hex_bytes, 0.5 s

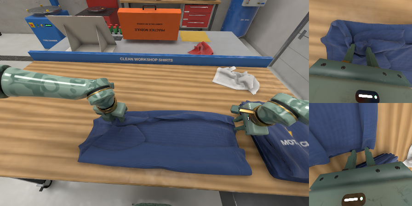R 360 464 282, 2 94 34, 8 -34 94, 25. L -166 462 311, 1 98 19, 98 3 -18, 34. Base. Head 3 49. Camera 1332, 0 75 66, 100 0 0

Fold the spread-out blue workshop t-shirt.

90F8D56FA98A7EB7E0C4A8BF8366EC7AD764BFFB20800800800800800
